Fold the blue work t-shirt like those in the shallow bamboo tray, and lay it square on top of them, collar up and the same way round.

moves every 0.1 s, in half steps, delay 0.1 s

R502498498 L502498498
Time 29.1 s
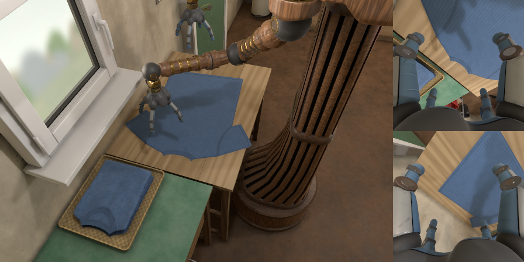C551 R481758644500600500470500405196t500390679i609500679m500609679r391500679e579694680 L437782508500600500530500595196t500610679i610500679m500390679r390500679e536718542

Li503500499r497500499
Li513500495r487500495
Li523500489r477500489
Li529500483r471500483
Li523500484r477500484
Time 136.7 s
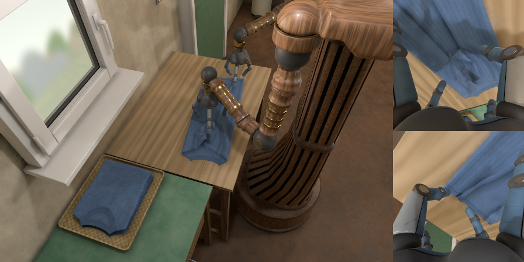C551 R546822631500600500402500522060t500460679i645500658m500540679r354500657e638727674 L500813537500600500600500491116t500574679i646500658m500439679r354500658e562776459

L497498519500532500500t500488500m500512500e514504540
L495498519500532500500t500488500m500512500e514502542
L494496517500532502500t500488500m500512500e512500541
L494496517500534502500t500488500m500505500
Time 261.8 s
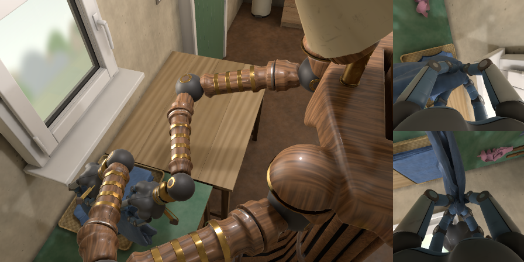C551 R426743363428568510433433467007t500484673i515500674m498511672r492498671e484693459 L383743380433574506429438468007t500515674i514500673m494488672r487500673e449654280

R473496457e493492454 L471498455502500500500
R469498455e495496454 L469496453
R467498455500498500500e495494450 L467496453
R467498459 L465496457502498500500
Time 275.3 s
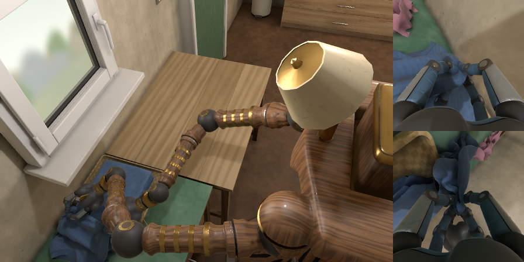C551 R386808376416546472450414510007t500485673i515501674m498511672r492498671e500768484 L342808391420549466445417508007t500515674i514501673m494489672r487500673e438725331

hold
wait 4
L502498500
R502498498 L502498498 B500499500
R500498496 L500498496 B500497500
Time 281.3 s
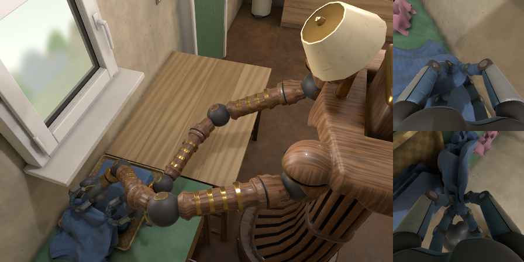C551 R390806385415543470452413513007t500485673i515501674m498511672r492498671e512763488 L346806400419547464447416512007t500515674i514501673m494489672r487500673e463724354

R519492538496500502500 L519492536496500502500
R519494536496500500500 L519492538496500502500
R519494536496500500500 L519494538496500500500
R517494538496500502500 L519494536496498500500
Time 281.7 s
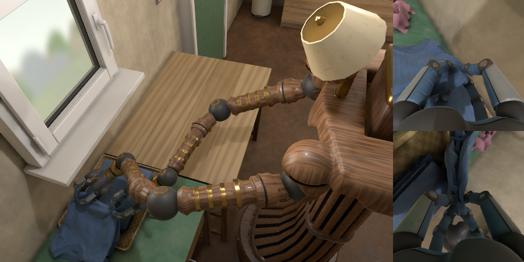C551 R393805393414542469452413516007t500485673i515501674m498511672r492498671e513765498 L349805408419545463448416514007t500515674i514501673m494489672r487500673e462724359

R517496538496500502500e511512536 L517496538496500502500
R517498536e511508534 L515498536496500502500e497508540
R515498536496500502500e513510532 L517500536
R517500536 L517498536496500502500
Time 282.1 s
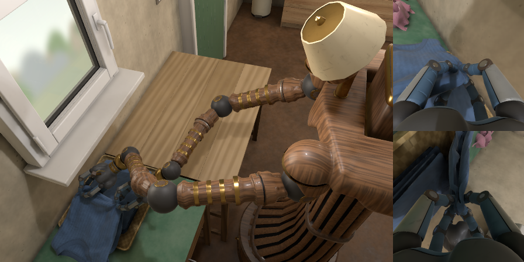C551 R396805400414540468453413518007t500485673i515501674m498511672r492498671e516768507 L352805416418543462448416516007t500515674i514501673m494489672r487500673e462724365

R517500538 L517500538
R517502538498500500500 L515500538496500500500
R515502536496500500500 L515500536
R515502536496500502500e515512530 L515500538498500502500
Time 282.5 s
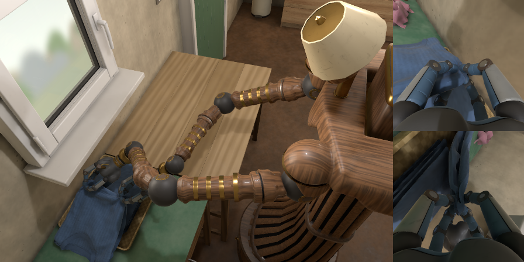C551 R399805408414539467454414519007t500485673i515501674m498511672r492498671e520771515 L355805423418542461448416518007t500515674i514501673m494489672r487500673e461725372

R515500536 L515500536498500502500
R515502536498500500500 L515500534496500502500
R513504534498500500500 L515502532
R513504532496500502500 L515504534
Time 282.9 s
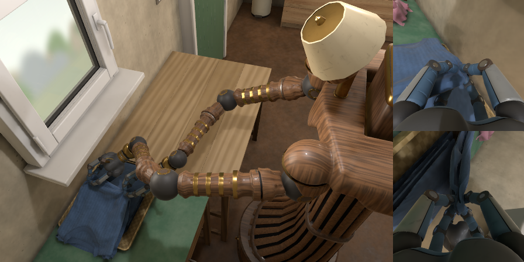C551 R402806416414538467454414521007t500485673i515501674m498511672r492498671e524774523 L358806431418540460449416519007t500515674i514501673m494489672r487500673e462728378

R513504532 L513504532498500500500
R513506534e515504524 L513506534
R513506530498500500500e512502522 L511506532498500502500
R511508532e516508522 L511506532
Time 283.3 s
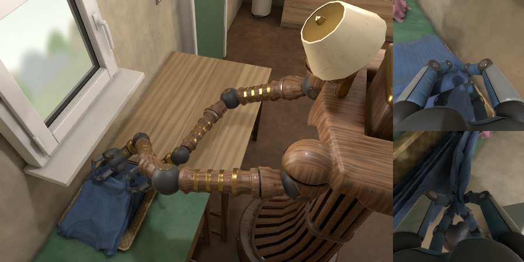C551 R404808423413536466455413522007t500485673i515501674m498511672r492498671e529776528 L360808438418540459449416520007t500515674i514501673m494489672r487500673e462730384

R511510530498500500500e518510520 L511508530498500502500
R511510530e518510520 L513510530496500500500
R511510528498500502500e516510518 L511510528
R509510528 L509508526
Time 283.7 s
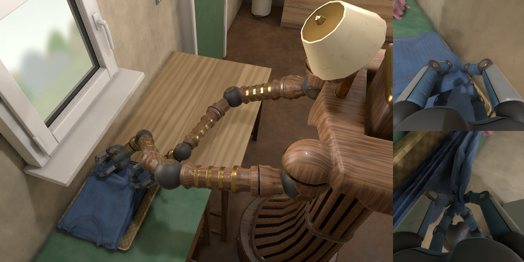C551 R406810429413536466455414523007t500485673i515501674m498511672r492498671e533779533 L362810444418539458450416521007t500515674i514501673m494489672r487500673e464733391

R506506518 L506504516
hold
hold
hold
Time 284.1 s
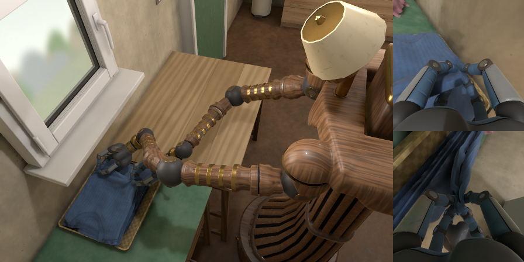C551 R407812432413535466456414524007t500485673i515501674m498511672r492498671e535780536 L363812447418539458450416521007t500515674i514501673m494489672r487500673e465735395

hold
hold
R500498500
hold
hold
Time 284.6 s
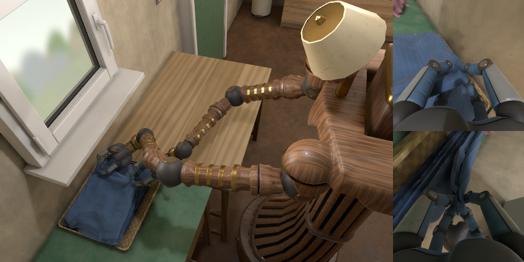C551 R406812432413535466456414524007t500485673i515501674m498511672r492498671e535780536 L363812447418539458450416521007t500515674i514501673m494489672r487500673e465735394

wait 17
R504500506 L504500506
R506502512 L506502514
R508504516 L506504518
R506506518 L506504518e509510532
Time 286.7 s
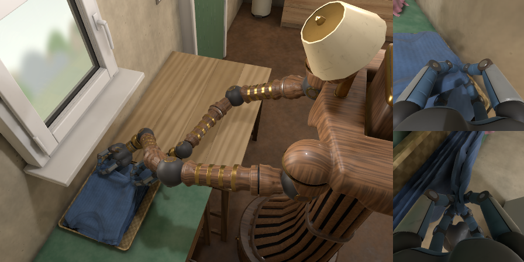C551 R407812433413535466456414524007t500485673i515501674m498511672r492498671e536780536 L363812448418539459450416521007t500515674i514501673m494489672r487500673e465736396

R506508520 L508506518
R508510522 L508508520
R509512524498500500500 L508514522498500502500
R509514524 L509514524
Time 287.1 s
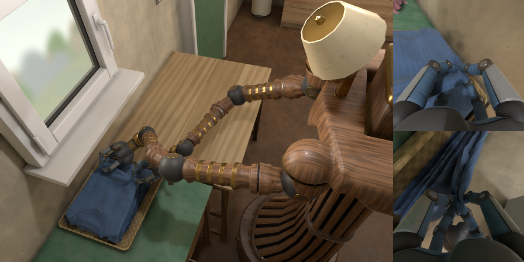C551 R408814437413535466456414524007t500485673i515501674m498511672r492498671e539782539 L364814452418539458450416521007t500515674i514501673m494489672r487500673e466737400

R509516524 L511516526
R509516526498500500500e514506512 L511516524
R508516522e514506510 L509514524498502500500
R508514520e512508508 L508516520
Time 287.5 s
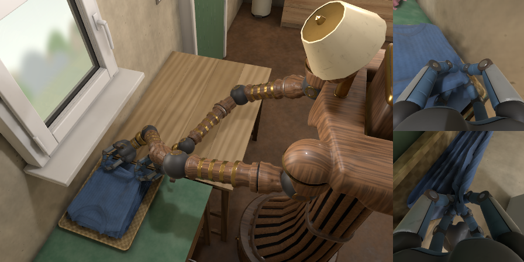C551 R409818443413535465456414525007t500485673i515501674m498511672r492498671e543784542 L366818458417537458451416522007t500515674i514501673m495489672r487500673e469741407

R506512518e510508506 L508518518
R504510514498500500500e510506504 L508520516500500502500
R504512514t500517489i469499478m502475482r522502483e510506504 L508520516498500504500i468499476
R504514514t500512492i475499484m502481487r516502488e510508504 L508522516
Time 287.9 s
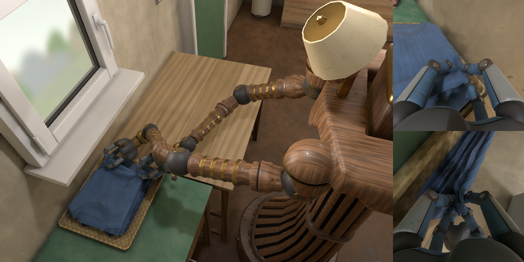C551 R410821446413534465456414526007t500485673i515501674m498511672r492498671e546786544 L366819461418538458450417524006t500516674i514501674m495490672r487501673e471743411

R502514512498500502500t500515490i472499480m502477483r520502485e508510502 L508524516t500479486
R500514512t500518488i468499476m502473479r524502481 L508524514m505527478
Rt500519487i466499474m502471478r525501480 L508522512500498506500
Li467498475m505528477
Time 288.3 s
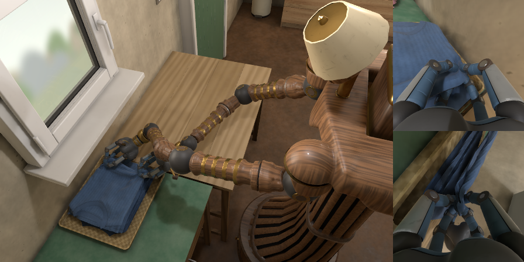C551 R411822448413533464456414527007t500486673i516501674m498512672r492499671e548786545 L367820463417538458449418525006t500516674i514502674m495490672r487501673e473745414

Lr531499476
L506518504t500478485
hold
hold
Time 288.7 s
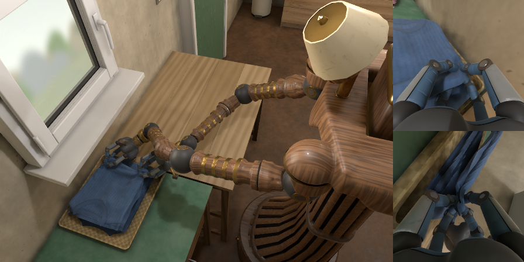C551 R411822449413534464456415527006t500486673i516502674m498512672r492499671e548786545 L367821464418538458449418526006t500516675i514502674m495491673r487501673e473746415

hold
hold
hold
hold
R500498502504500502500 L506506504504498506500
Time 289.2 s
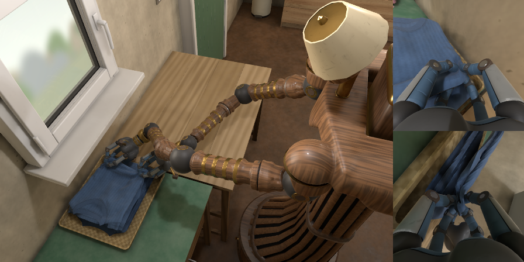C551 R411822449413534464456415527006t500486673i516502674m498512672r492499671e548786545 L367821464418538458449418525006t500516675i514502674m495491673r487501673e473746415

R502490504506500500500 L506498504506498504500
R502486506 L506494504
R504484504504498502500t500517488i468499477m502473480r523502482 L506490502504496504500
R504490504t500512493i475499484m502480487r516502489 L506494504504496504500
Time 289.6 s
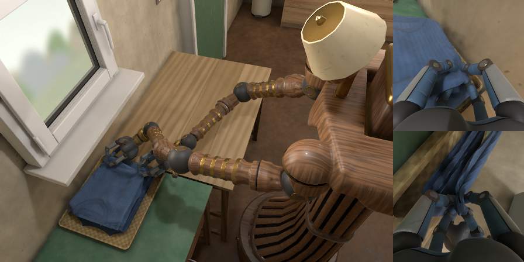C551 R411821450413535465455414525006t500486674i516501674m498511672r492498671e547784547 L367820465418539458449417523006t500516675i514502674m495490673r487501673e472744414

R504494506502498500500t500507496i482499490m502487493r509502494 L504496502504496504500
R504496506502496500500t500504498i486499493m502491496r506502497 L504498502
R504496506504496500500t500505497m502490495 L504500504502496502500
R504498508t500506497i485498492
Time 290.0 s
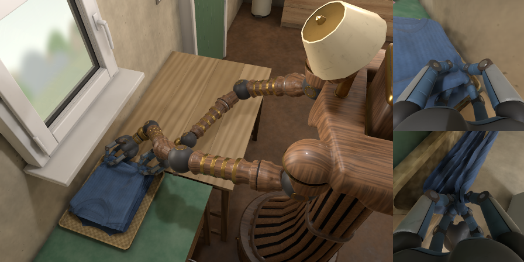C551 R412820451414536464455413522008t500484675i516502676m497512674r491498672e546781549 L367819465419540457449416520006t500516675i514502674m495490673r487501673e472744414

R504498510502496498500r507502496 L506502504502496502500
R506498510i484498491 L506500504504496500500
R506498512502496500500t500509495i482499490m503487492r510502494 L506500506502496500500
R506500512502496500500t500508496i484499491m503489494r508502495 L504500504502494502500
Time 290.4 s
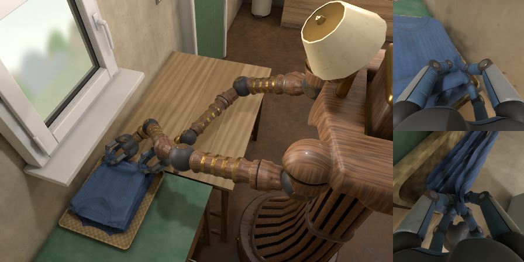C551 R413820453415537462454413519009t500484675i516501676m497512674r491498672e546778552 L368819466420541456448416517006t500516675i514502674m495490673r487501673e473745416

R504498512500496500500 L506502506
R504498506500496500500 L504502502500496502500
Ri483498491 L504502500
hold
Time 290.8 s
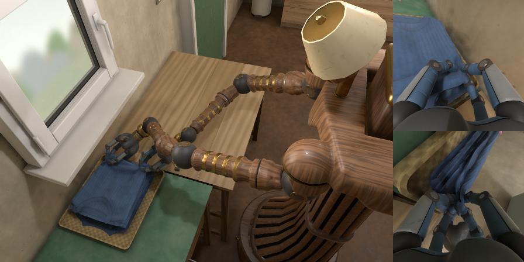C551 R413819455416537460453413518008t500484676i516502676m497512674r491498672e547776554 L368819467421541453447416515006t500516675i514502674m495490673r487501673e475746420

Rm503488493
Rr509502495
hold
hold
R500500498
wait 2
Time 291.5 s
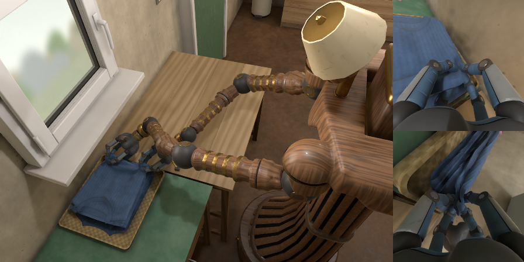C551 R413820455416537460453413518008t500484676i516501677m497512674r492498673e547776554 L368819467421541453447416515006t500516675i514502674m495490673r487501673e476746420

hold
hold
hold
hold
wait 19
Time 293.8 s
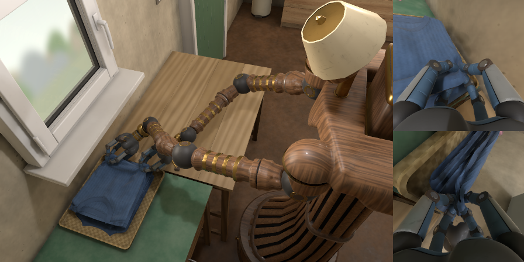C551 R413820455416537460453413518008t500484676i516501677m497512674r492498673e547776554 L368819467422541453448416515006t500516675i514502674m495490673r487501673e476746420

hold
hold
hold
hold
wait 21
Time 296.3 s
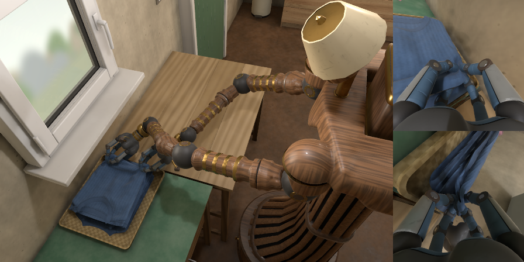C551 R413820455416537460453413518008t500484676i516501677m497512674r492498673e547776554 L368819467422541453448416515006t500516675i514502674m495490673r487501673e476746420

hold
hold
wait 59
R502498498m503489494r508502496
R502496498502500498500t500507496i484499491m503490494r507502496 L502500498502500500500t500480487i469498478m505526480r529499479
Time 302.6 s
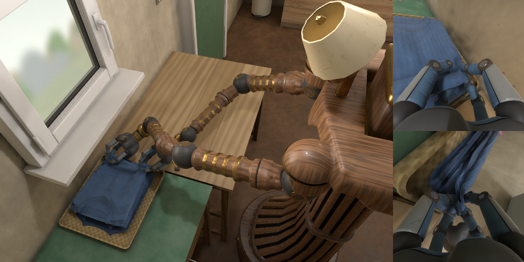C551 R413820455416537460453413518008t500484676i516501677m497512674r492498673e547776554 L368819467422541453448416515006t500516675i514502674m495490673r487501673e476746420

Rt500505498i489499494m503494497r503502498 L502498498t500483490i473498482m505522484r525499483
R502496498502500500500t500498501i499498499m503504501r492502503 L502498498502500502500t500484490i475498483m504520485r523499484
R502498498504500500500t500493503i507498502m503511504r486502505 L502496498502500502500t500489494i482498489m504513491r516499490
R502496500i507498502m503512504r485501505 L502496498504500500500t500501500i498498499m504497501r501499500
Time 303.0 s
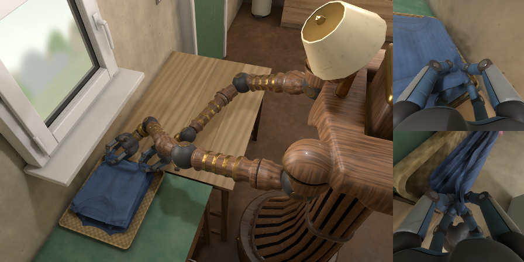C551 R413819455416538460453414517010t500483677i517502677m497513675r490499674e546774554 L368819467422542454447416514007t500516675i514502675m495490673r487501674e475746420

Rt500491502i510498502m502514504r487500504 Lt500509503i511498503m504485505r488499504
R500498500502502500500t500494501i505499501m500506501r494500501 Lt500509504i511498504m504485506r488500505
R500498498t500490501i506500500m500506500r494500500 L504498498502502500500t500512503i515498503m505481505r483500504
R502498498502500500500i502500500m500501500r498500500 Lt500505501i508499502m504485504r493500502
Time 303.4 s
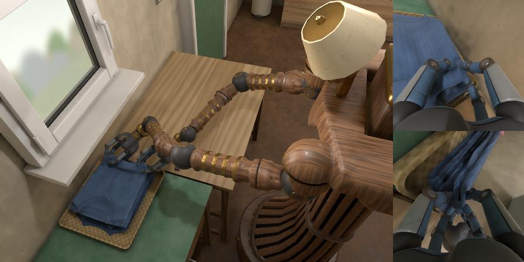C551 R413819455416539462452413516032t500475679i526500679m500527679r474500679e545773555 L368818468422543455447416512023t500523678i522500677m498481677r479500677e475745419

R502498498502500500500t500490501i504500500m500504500r495500500 L504500496t500505500i507500501m503483502r494500501
R500500498502500500500t500492501 L504500498502500502500t500501500i501500500r499500500
R500500498502500500500t500491501i504500500m500504500r496500500 Lt500504500i503500500m500485501r497500500
R502500500t500492501i504500500m500504500r496500500 Lt500502500i501500500m499487502
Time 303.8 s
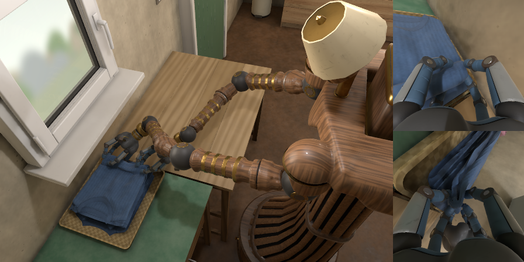C551 R413818455417540462452413514043t500468679i530500679m500530679r470500679e544772555 L368818468422544456447416511041t500530679i531500679m502470678r470500679e474744417

R502500500502502500500t500493501 L506502500502502500500t500503500i503500500m498486502r496500500
R502502502t500494501i503500500m500503500r497500500 L508504502t500502500i503500500m498486503
R504502504502502500500 L508502506502502500500t500502500m497486503
R506500508502502500500t500495501m500502500r498500500e498494502 L508502510502502500500t500502500i502500500m497486503r498500500
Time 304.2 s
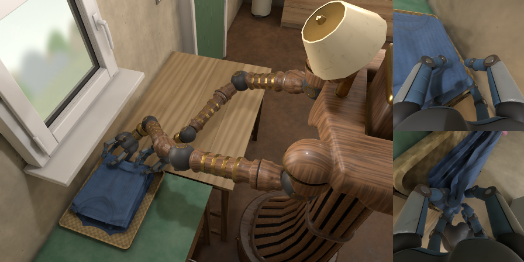C551 R413818455416541463452414514051t500463679i534500679m500533679r466500679e544771555 L368817468421544457447416511048t500533679i533500679m503466677r467500679e473743416

R506500512502504500500 L510502514502504500500m496486503
R506500512502504500500i502500500m500502500 L512504518502504500500t500502500i502500500m495487503r498500500
R506500512502504500500m500501500r499500500 L512504520502504500500m494487503
R508500514m500501500r499500500 L512504520502504500500m493487503
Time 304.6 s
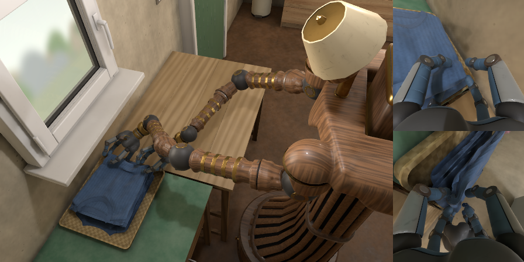C551 R414818457416542466451414514055t500461679i535500679m500535679r465500679e544770556 L370817471421545459447416512053t500535679i535500679m504463678r465500679e473743416

R508498514502504502500t500499500m500501500 L514502522504504500500t500501500m492487503r499500500
R510498514502504502500t500499500i501500500m500502500r498500500 L514502522504504500500t500501500i501500500m492487503r498500500e506500520
R512496514502504500500t500502500 L514502522t500501500m492487503e512502520
R512498514502504500500i502500500m500502500r498500500 L516502522502504502500t500502500i502500500m492487503r498500500
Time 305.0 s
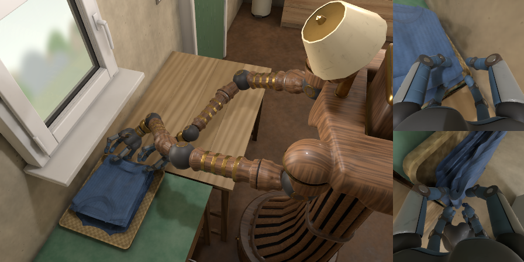C551 R416818460415542468452413514058t500459679i537500679m500537679r464500679e547772557 L372817475420546462446417512055t500537679i537500679m502462679r463500679e473742418

R516498510500504500500 L516504520502504502500m494487502
R522498507500504500500t500499500i503500500m500503500r497500500 L512500514502504502500t500503500i503500500r498500500
R526494507500504500500m500502500 L514494514r498500500
R528490505500504500500i502500500m500502500e514500512 L516486512500502500500t500503500i503500500m503502499r497500500
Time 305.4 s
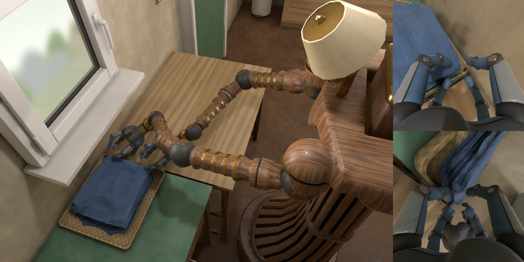C551 R419818464414542471452413515059t500461679i539500679m500539679r462500679e550773559 L374818481418546465447416513068t500539679i538500679m494451681r461500679e474742419

R532486507t500498500i503500500m500503500r497500500 L518482514498504500500t500503500i503500500m505507498r497500500
R534484505498502500500m500502500 L518480512i503500500m505507498r497500500
R536482503498504500500t500496500i504500500m500504500r496500500 L520478512498502502500t500503500i504500500m503503499r496500500
R536480501t500498500i502500500m500502500r498500500 L520476510498504502500
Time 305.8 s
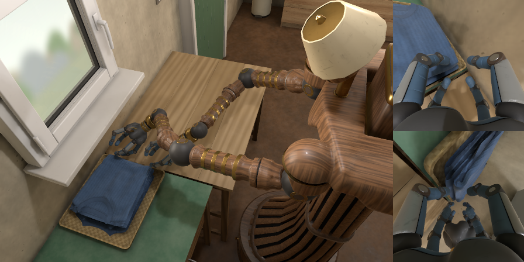C551 R426815465413542473453414517064t500458679i542500679m500542679r458500679e555774563 L378814484418546466447416515068t500542679i542500679m499455679r458500679e474739419

R536480499498502502500t500495500i505500500m500505500r495500500 L518476506t500504500i504500500m501497500r496500500
R538482497498502502500t500498500i502500500m500502500r498500500e520506510 L518474504t500502500i502500500m500499500r498500500
R540482495t500495500i506500500m500505500r495500500e516502510 L518474506498502500500t500505500i505500500m500496500r495500500
R542480495500502500500t500499500i502500500m500502500r498500500e518504510 L518472504t500502500i502500500m500498500r498500500
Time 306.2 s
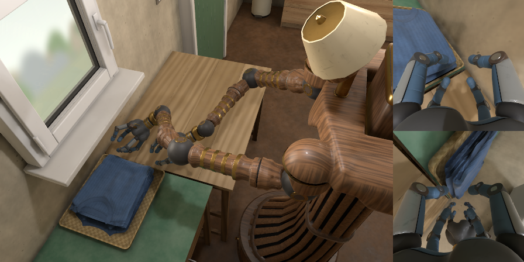C551 R434811466413541474454413519072t500454679i546500679m500546679r454500679e561776565 L382810486417545467448416517073t500546679i546500679m500454679r454500679e472736418

R544480495498502500500t500494500i506500500m500506500r494500500e520508508 L518472502498502500500t500505500i506500500m500494500r494500500
R546480495498502500500t500498500i502500500m500502500r498500500e522506510 L518470502t500501500i502500500m500498500r498500500
R548478493498502502500t500494500i506500500m500507500r494500500e520506508 L518468500498502502500t500506500i506500500m500494500r494500500
R548476491t500499500i502500500m500502500r498500500 L518466498t500502500i501500500m500498500r498500500
